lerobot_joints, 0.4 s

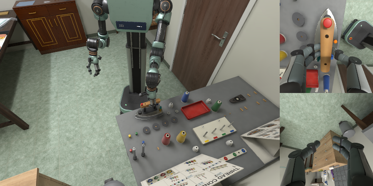R joints -15 8 138 0 -100 -64, 390 -278 188, 39 -11 -91, 36 93 5, 32, tips 0 -25 145, 12 24 147, -12 24 147. L joints 34 -5 70 -5 -104 29, 590 196 142, 0 0 -100, -89 -46 0, 22, tips 0 19 145, 12 -20 146, -12 -20 146. Torso joints 824. Base. Camera 1189 199 942, -65 -8 -76, -12 99 0
{"right_j1.pos": -15.3, "right_j2.pos": 8.3, "right_j3.pos": 138.1, "right_j4.pos": 0.4, "right_j5.pos": -99.8, "right_j6.pos": -64.1, "right_grip.pos": 26, "right_thumb_x.pos": 0.0, "right_thumb_y.pos": -25.2, "right_thumb_z.pos": 145.1, "right_index_x.pos": 11.5, "right_index_y.pos": 24.0, "right_index_z.pos": 146.6, "right_middle_x.pos": -11.5, "right_middle_y.pos": 24.0, "right_middle_z.pos": 146.6, "left_j1.pos": 34.3, "left_j2.pos": -5.3, "left_j3.pos": 70.3, "left_j4.pos": -4.6, "left_j5.pos": -104.5, "left_j6.pos": 29.0, "left_grip.pos": 17, "left_thumb_x.pos": 0.0, "left_thumb_y.pos": 18.9, "left_thumb_z.pos": 144.7, "left_index_x.pos": 11.5, "left_index_y.pos": -19.7, "left_index_z.pos": 146.0, "left_middle_x.pos": -11.5, "left_middle_y.pos": -19.7, "left_middle_z.pos": 146.0, "t1.pos": 824.0, "forward.pos": 0.0, "left.pos": 0.0, "turn_left.pos": 0.0}

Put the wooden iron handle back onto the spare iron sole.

{"right_j1.pos": -15.2, "right_j2.pos": 8.3, "right_j3.pos": 138.1, "right_j4.pos": 0.4, "right_j5.pos": -99.8, "right_j6.pos": -64.1, "right_grip.pos": 26, "right_thumb_x.pos": 0.0, "right_thumb_y.pos": -25.5, "right_thumb_z.pos": 145.2, "right_index_x.pos": 11.5, "right_index_y.pos": 24.4, "right_index_z.pos": 146.7, "right_middle_x.pos": -11.5, "right_middle_y.pos": 24.4, "right_middle_z.pos": 146.7, "left_j1.pos": 34.1, "left_j2.pos": -5.2, "left_j3.pos": 69.4, "left_j4.pos": -4.5, "left_j5.pos": -103.2, "left_j6.pos": 29.0, "left_grip.pos": 5, "left_thumb_x.pos": 0.0, "left_thumb_y.pos": -9.3, "left_thumb_z.pos": 131.3, "left_index_x.pos": 11.5, "left_index_y.pos": 4.2, "left_index_z.pos": 136.0, "left_middle_x.pos": -11.5, "left_middle_y.pos": 4.3, "left_middle_z.pos": 136.1, "t1.pos": 824.0, "forward.pos": 0.0, "left.pos": -0.1, "turn_left.pos": 0.0}
